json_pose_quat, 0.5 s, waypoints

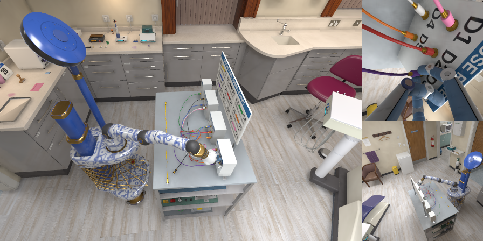R 774 -316 1015, 69 -2 -73, 73 -1 69, 21, tips 0 28 102, 10 -8 141, -12 -8 142. Base. Camera 496 -793 1968, 6 65 -75, 100 -7 2
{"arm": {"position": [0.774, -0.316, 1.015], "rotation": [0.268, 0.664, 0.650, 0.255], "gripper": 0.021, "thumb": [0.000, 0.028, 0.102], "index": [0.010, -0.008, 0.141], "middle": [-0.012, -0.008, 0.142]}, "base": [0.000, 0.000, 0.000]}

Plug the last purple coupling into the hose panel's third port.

{"arm": {"position": [0.759, -0.317, 1.013], "rotation": [0.270, 0.664, 0.649, 0.255], "gripper": 0.017, "index": [-0.011, -0.001, 0.132], "middle": [0.010, -0.002, 0.132]}}
